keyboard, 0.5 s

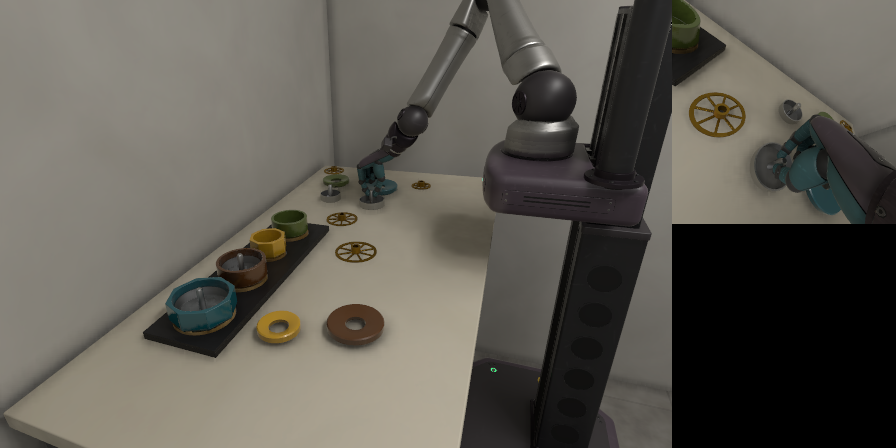R 79 448 1159, 0 100 0, -87 0 50, 0, tips 15 35 124, 16 56 125, 7 44 71, -9 40 62, -21 40 56. Base. Camera 490, -2 42 91, 100 5 0

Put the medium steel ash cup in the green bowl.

> a1 r21 w1 middle 0 0 -4 ring -1 1 -4 little 0 1 -4
